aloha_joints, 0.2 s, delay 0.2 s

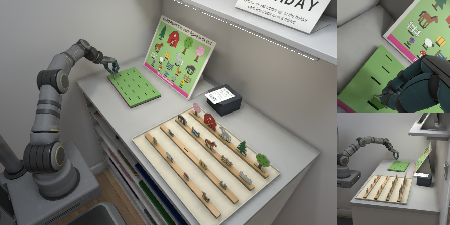R joints -55 50 -5 52 -37 61 75, 508 417 59, 8 0 -100, 98 -16 8, 0, tips 13 33 104, 17 43 106, 3 45 105. Torso joints 455. Base. Camera 110 -638 769, 43 59 -68, 80 -59 -1
[-0.953, 0.875, -0.086, 0.902, -0.644, 1.067, 1.309, 0.00, 0.013, 0.033, 0.104, 0.017, 0.043, 0.106, 0.003, 0.045, 0.105, 0.455, 0.000, 0.000, 0.000]

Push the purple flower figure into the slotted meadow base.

[-0.963, 0.863, -0.099, 0.967, -0.664, 1.011, 1.345, 0.00, 0.015, 0.046, 0.099, 0.017, 0.034, 0.102, 0.003, 0.042, 0.103, 0.455, 0.000, 0.000, 0.000]
